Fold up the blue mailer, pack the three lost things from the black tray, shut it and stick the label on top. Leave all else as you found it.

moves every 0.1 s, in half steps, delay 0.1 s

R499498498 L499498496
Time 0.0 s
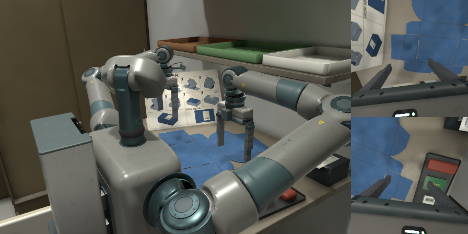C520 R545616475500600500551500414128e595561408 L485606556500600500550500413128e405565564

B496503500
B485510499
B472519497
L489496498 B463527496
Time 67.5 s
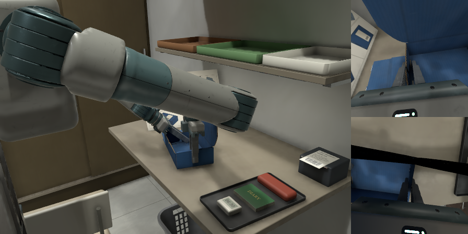C520 R512634495500600498523498403009e531553414 L507639551572567516522500403020e392550573

L488450498498500512500
L487444499497500514500
L486440502497500514500
R500498496 L483440505497498514500e508438519
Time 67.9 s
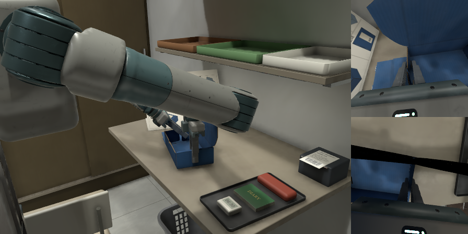C520 R512634495500600499523499403009e531553414 L505631551568572516523500403020e393544575

R506498493500496500500 L481442506495496515500e507440517
R511498489500494500500 L479446511495494515500
R514498488500492500500 L477454512493492516500
R518498486502490499500 L474464517492490516500
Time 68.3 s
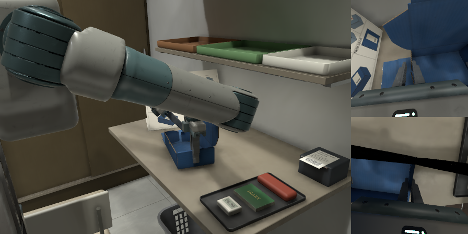C520 R513634494500600499525499403009e531553413 L502622553561578515525500403020e393535578

R520498485502488499500 L471476520488490518500
R521498483502486499500 L470488523486490519500
R521498483501486502500 L469496524483490518500
R523498482501484502500 L468500522482490518500
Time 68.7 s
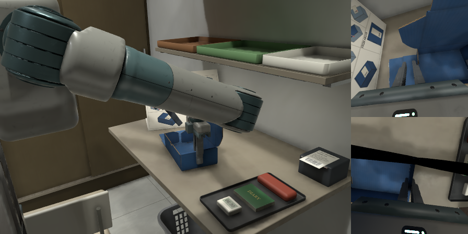C520 R516634492500600499531499405008e533552411 L498619557553584513530496405020e391529580

R525498481500484500500 L465502521481488516500
R526498483502484499500 L463502519481488516500
R526498483502486499500 L460502518481488516500
R525498481503486501500 L457502517479488517500
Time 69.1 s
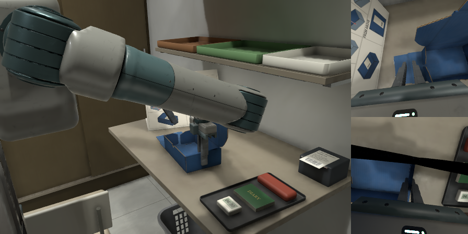C520 R520635490500600499540499408008e535551408 L492620561544590507537489408020e389525580

R525498481505486502500 L457504517478488515500
R523496482510486504500 L457504517478490515500
R522496485513486506500 L457504515480492515500
R519498484513488506500 L457502515480492515500
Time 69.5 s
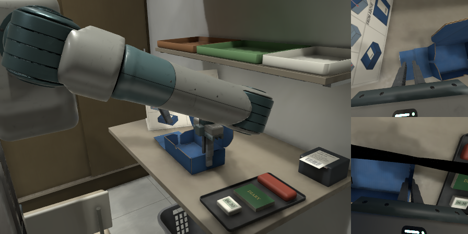C520 R525634487498600503548503412008e537551402 L485621565534594497544481412020e385522581

R518498486513490506500e513498462 L458502515481494512500e487488501
R514498488511492506500 L464502512484494509500
L477500507490496506500
hold
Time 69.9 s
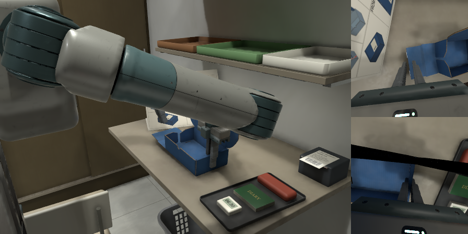C520 R527634486495600508552510415008e539551397 L480621567529595490548476416020e383520581

hold
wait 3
R498496496
R498496494 L500496496
hold
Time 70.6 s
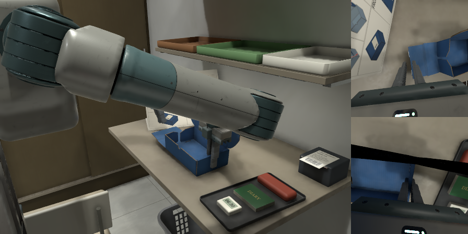C520 R527634485494599509552511415008e539550396 L479621567528595489549476416020e382520581

hold
L501496497
hold
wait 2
L487520501491502495480
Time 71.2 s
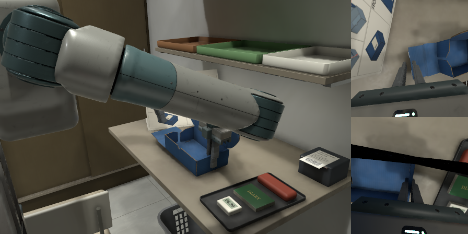C520 R527634485494599509552511415008e540550396 L479621567528595489549476416020e383520581

L476544503485504491500
L478566500483504490500
L491572495
L507566486
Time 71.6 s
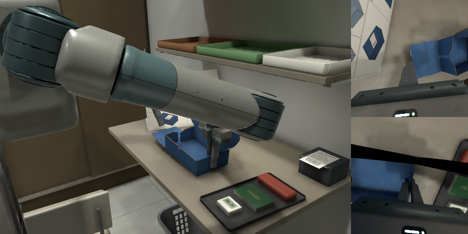C520 R527634485494599509552511415008e540550395 L477627568531593483547469417000e380523581

L515554483
L515534483
L511516485
R499496498497500499500 L506496487497500497500
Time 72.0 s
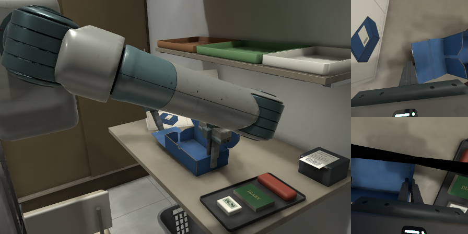C520 R527634485494599509552511415008e540550395 L478637566532592480546466418000e384528580

R497496499494500496500 L506482487494500496500
R496498502489500494500 L505476485497500497500e505490502
R496498502488500492500 L508474482503500501500
R496498502489500494500 L513472478509498505500
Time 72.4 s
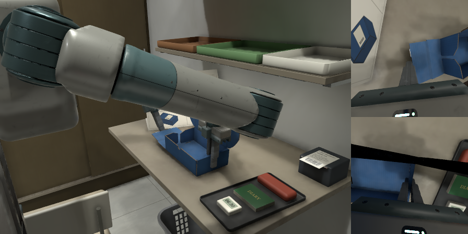C520 R527634485496600506552507415008e539550398 L479636564534592478546464419000e384528580

R496498502494500496500 L514470475514498507500
R496498502497500497500 L513468473515498509500
L513468473515500509500
L514466471512500508500
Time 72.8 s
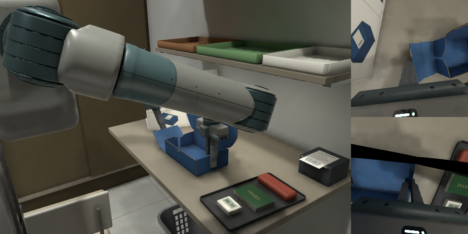C520 R527635485500600499552499415009e538549403 L481632562531594484548470417000e387525581

L516466470509500507500
R496496502503500501500 L519466466509500505500
L518466465
L518468465505500502500
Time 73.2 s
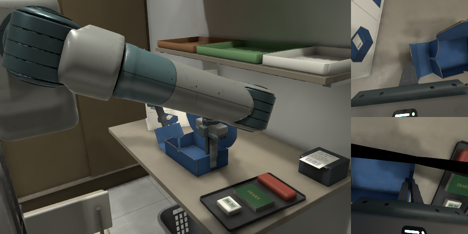C520 R527635485501600499552498415009e538549404 L483627558527596490549477416000e390523581

L518470465505500502500
L517474467506500504500
L516476470
L513482478503500503500
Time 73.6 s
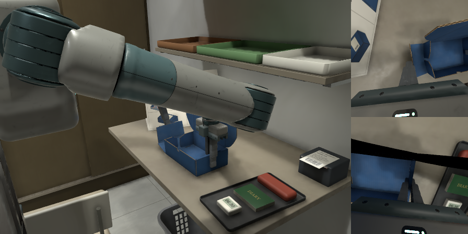C520 R527634486500600499553499415009e538549403 L486622552525597493549481415000e396522581

hold
hold
L500496494
hold
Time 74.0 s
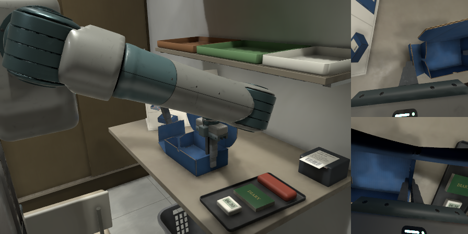C520 R527634486500600499552499415009e538549404 L488620551524597495550483415000e397521581

hold
L506488487493500505540
L512478476489502509540
L524478458483502511540e552492494
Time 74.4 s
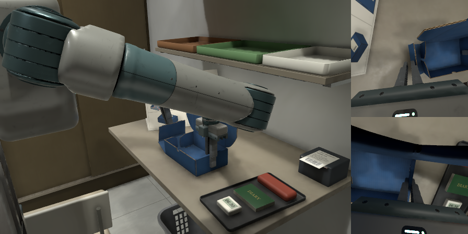C520 R527634486501600499552499415009e538549403 L488619549522597492550482415040e399521580

L534486441481502512522e565498491
L541502431482502509500e575506487
L540516428481502508500e571518484
L535528436487502505500e564526483
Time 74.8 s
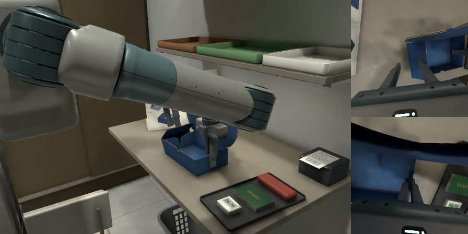C520 R527635486501600499552499415009e538549404 L494618541517597483550477416062e406520579

L528536448
L524534458496500502500
L520524464501500502500
L519514466503500503500
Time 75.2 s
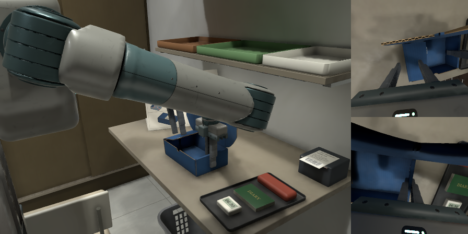C520 R527635486501600499552498415009e538549404 L498623533514596478550474418062e414524577

L518510469509500505500
L511516478512500508500
L504524490517500510500
L496532502520500511500
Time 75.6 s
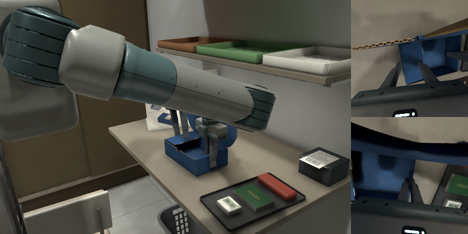C520 R527635486501600499552498415009e538549404 L501626529511598482551479416062e421526575

L492536507522500513500
L490532513520500511500
L489526515519500510500
L486518519516500508500
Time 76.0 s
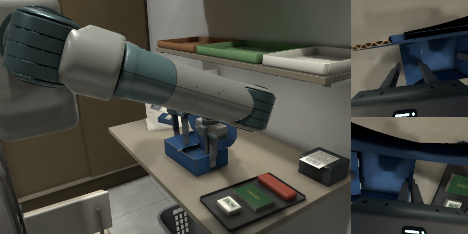C520 R527635486501600499552498415009e538549404 L500632531504600494552492415062e429527571

L486512519514500507500
R498496496
L494502507506500504500
hold
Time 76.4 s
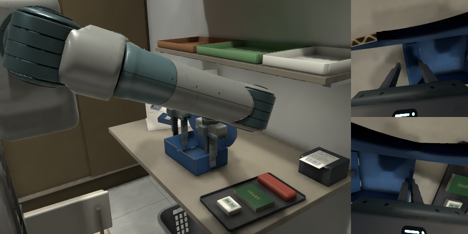C520 R527634486500600499552499415009e538549404 L498633533501600499552498414062e430527571

hold
hold
hold
L497498499500500500460
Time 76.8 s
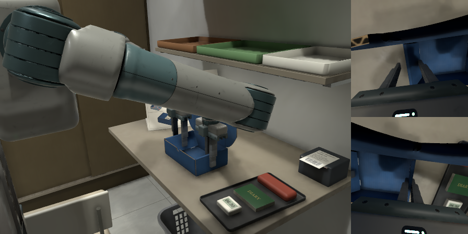C520 R527634486500600499552499415009e538549404 L498633533501600500552500414062e431527571

L497498497500500500460
L498498496500500500460
L497498499502500499470
hold
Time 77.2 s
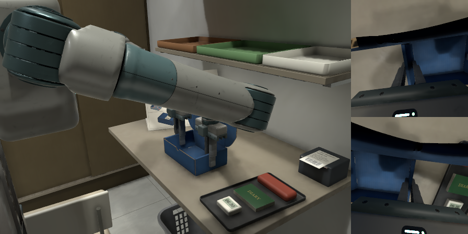C520 R527634486500600500552500415008e538549404 L499633533501600499552498414021e431527571

hold
R497496499 L497502499
R499506498 L499508498
R499514498 L499518498e516508491
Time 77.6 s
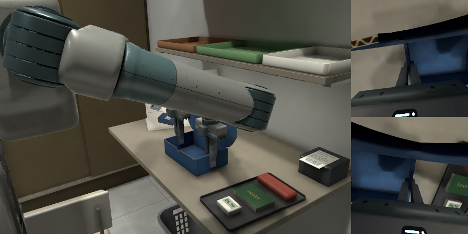C520 R527635486501600499552499415009e538549404 L498634534501600500552499414008e430528571

R498520496 L499528498
R498524496 L497538499
R499528498 L498548501
R499536498 L498558501
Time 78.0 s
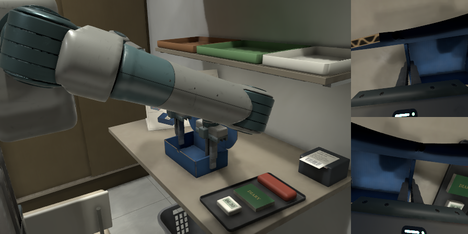C520 R527636486500600500552500415009e537550404 L498634533501600501552500414008e432527570

L496560502
R499534498 L496556502
R499518498 L496540502
R499500498 L496516500
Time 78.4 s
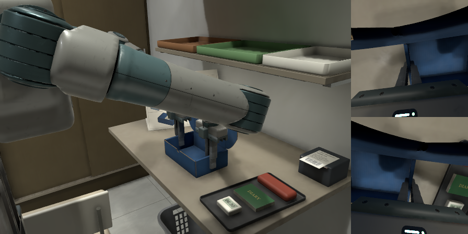C520 R527636486501600500552500415009e537550405 L498636533502600501551500414010e432529569

R499496498 L496510500
hold
hold
hold
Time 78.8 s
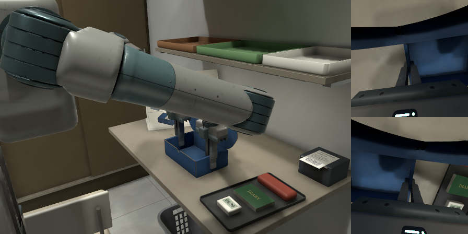C520 R527636486501600500552500415008e537550403 L498636534502600501552500414009e431529570

hold
hold
R496494495498500501511 L499502498499498503511
R496492495 L501498497
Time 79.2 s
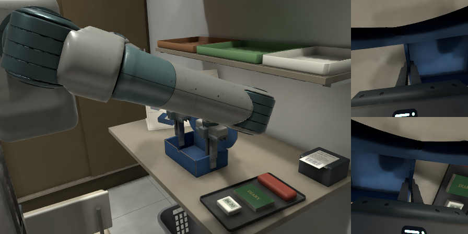C520 R527636486500600500552500415019e537550403 L498636534502600501552500414020e431529570

R496492495 L505492496499500503500
R498488494 L502484495
R498466494e508478499 L498464494
R498440496e513464501 L496438495
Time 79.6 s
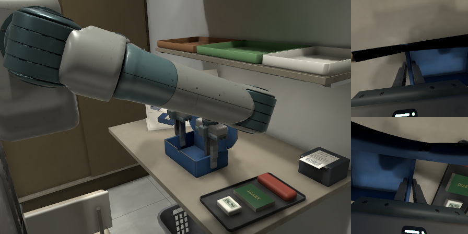C520 R527634485500600499552499415019e538550403 L499635534500600500552500414020e432528570

R497420499e518452501 L495420498
R497418499 L495420498
R498440496 L495442498
L497466497
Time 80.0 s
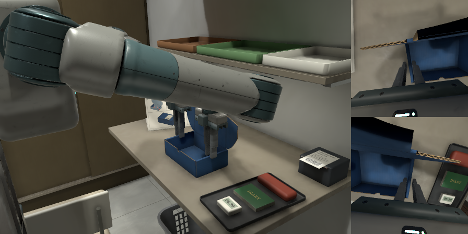C520 R527623485500600499552499415019e540543403 L498624534501600500552500414020e430522572

R500488496
hold
hold
hold
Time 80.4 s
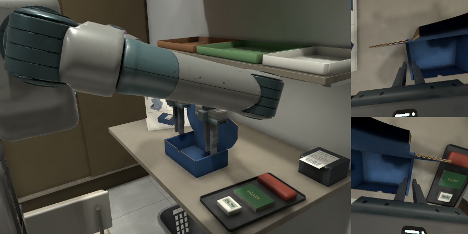C520 R527620485500600499552499415019e541541403 L498621534500600500552500414020e429520573

R497502503500500500480 L505500491500500500480
R499506507 L509504485
R499514507 L509512485e523508488
R499522503 L504520490e518508491
R498528501 L502526495
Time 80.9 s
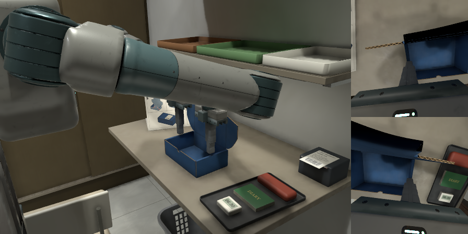C520 R527621486500600499552499415000e540541404 L499622533500600500552500414000e430521572

R497528499 L499528498
R499528498 L497528499
R498536496 L497536499
R498538496 L497538499
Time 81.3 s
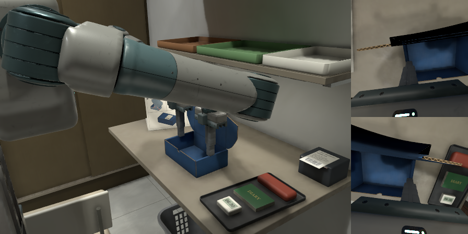C520 R526623487501600499552499415000e540543405 L500624532501600500552500414000e432522571

R498536496 L497534499
R498522496 L497520499
R498508496 L497506499
R498504496 L497502499
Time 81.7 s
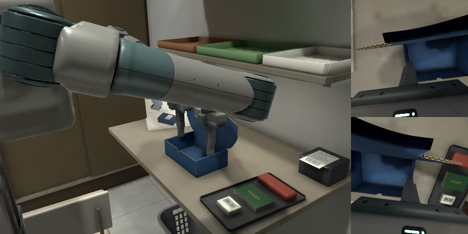C520 R526624487501600500552499415000e539543405 L500624532501600501552501414000e433522571

hold
hold
hold
R498482496502500499540 L497482499
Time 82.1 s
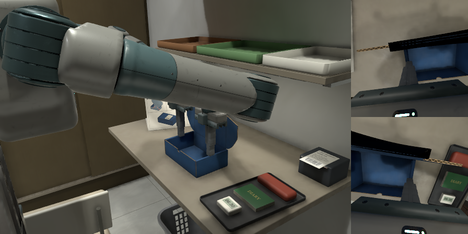C520 R526624487500600499552499415000e540543405 L500624532500600500552500414000e432522571

R501462493502498499540 L493460503501500497500
R509458475500484500540 L469442524505500491500
R514468455500468500540 L446438541508502484500e414462537
R518482439500456500540 L439452542508510477500e395468540
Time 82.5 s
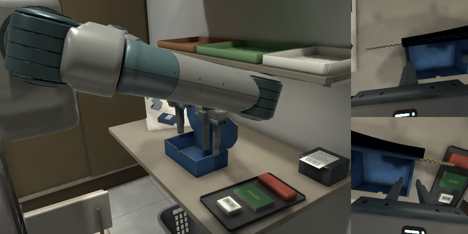C520 R527620486500600499554499416046e541541403 L499620533501600501552500414000e429520573

R520490432501450502523e525480438 L454470531504522472500
R523494430501448502500 L470486516500532472500
R528496430500448500500 L482492509497538471500
R528498430500448500500 L484494509497540471500
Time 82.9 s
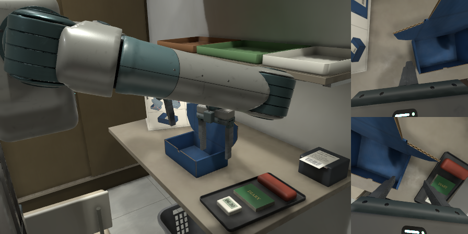C520 R530617476500600500574500433099e545538393 L491613540516599503543496410000e412515579

R526498431500448500500 L483494507499540470500
R526500431500448500500 L483494507498538468500
R529504432500448500500 L483496505498538468500
R533508437500448500500 L483496505496540469500
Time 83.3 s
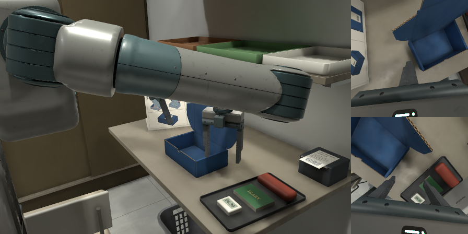C520 R535617466500600500590500457099e548535382 L488613541532595496521489403000e397516581

R537512442500448500500 L483496507497540471500
R541518447500448500500 L483496507499540470500
R544522448500448500500e503490460 L483496505498540468500
R546526449500448500500 L483496505496540469500
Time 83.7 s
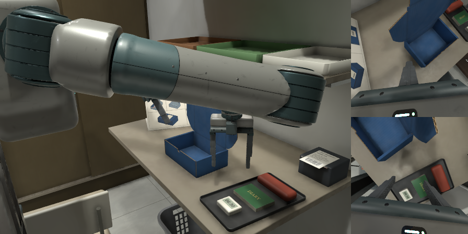C520 R541619456500600500599500485099e549534373 L486612543545588485497485401000e383517581

R545526452500448500500 L483496505496538469500
R545528456500450500500 L485496506497536471500
R542526459500454500500 L487496505500534472500
R541524462500456500500 L487496505500532474500
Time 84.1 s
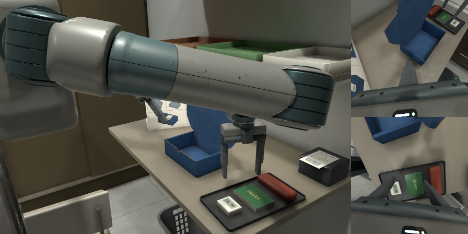C520 R549624448500600500598500518099e549533365 L483612544555578471470486406000e373517581

R540524460500456500500 L487496505500532474500e468532491
R537522463502460499500 L485496506498534475500e463544489
R526516472502472499500 L483496505498536473500
L483494505497538471500
